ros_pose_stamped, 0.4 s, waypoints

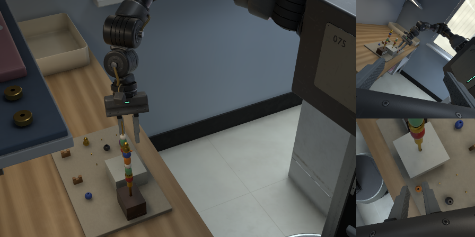R 487 -381 78, 15 39 -91, 93 -36 0, 25. L 351 246 335, 12 -99 -12, -93 -15 34, 110. Camera 915 523 972, -41 -65 -64, -84 54 0
right_pose: {position: {x: 0.4874, y: -0.3813, z: 0.0783}, orientation: {x: -0.807, y: -0.551, z: -0.175, w: 0.119}}
right_gripper: {position: 0.0245}
left_pose: {position: {x: 0.3514, y: 0.2458, z: 0.3354}, orientation: {x: 0.636, y: -0.393, z: 0.414, w: 0.519}}
left_gripper: {position: 0.1100}

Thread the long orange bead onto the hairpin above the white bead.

right_pose: {position: {x: 0.4890, y: -0.3821, z: 0.0299}, orientation: {x: -0.782, y: -0.587, z: -0.169, w: 0.127}}
left_pose: {position: {x: 0.3517, y: 0.2460, z: 0.3352}, orientation: {x: 0.636, y: -0.392, z: 0.414, w: 0.519}}
